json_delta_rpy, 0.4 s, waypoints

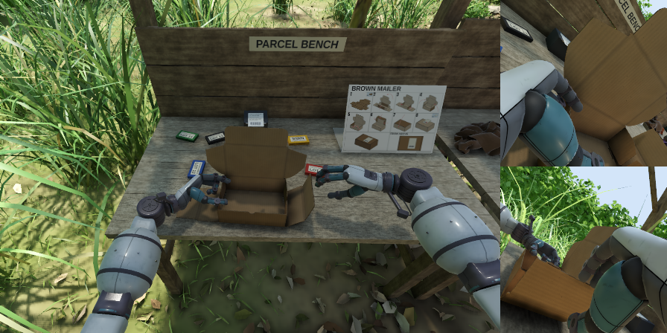R 633 -261 125, 21 67 -71, 22 68 70, 52, tips 21 21 153, 30 93 155, 6 94 154. L 658 94 80, -4 -98 -19, -100 5 -1, 49, tips 23 -10 154, 21 -105 155, 9 -54 93. Base. Head 0 46. Camera 111 0 766, 70 0 -72, 0 -100 0

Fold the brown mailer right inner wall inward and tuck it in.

{"right": {"position": {"x": 1.8, "y": -0.9, "z": -22.3}, "rotation": {"roll": 0.7, "pitch": 0.0, "yaw": 0.0}, "grip": 0.42, "thumb": {"thumb_x": -0.5, "thumb_y": 1.2, "thumb_z": -0.4}, "index": {"index_x": 0.0, "index_y": -0.5, "index_z": -0.5}, "middle": {"middle_x": 0.0, "middle_y": -0.4, "middle_z": -0.4}}, "left": {"position": {"x": -3.0, "y": -1.0, "z": -14.7}, "rotation": {"roll": -0.6, "pitch": 0.6, "yaw": 0.0}, "grip": 0.45, "thumb": {"thumb_x": -13.4, "thumb_y": 4.1, "thumb_z": -2.3}, "index": {"index_x": -4.0, "index_y": -1.5, "index_z": -1.3}, "middle": {"middle_x": 0.0, "middle_y": 0.0, "middle_z": 0.1}}, "head": {"pan": -0.1, "tilt": 0.0}}
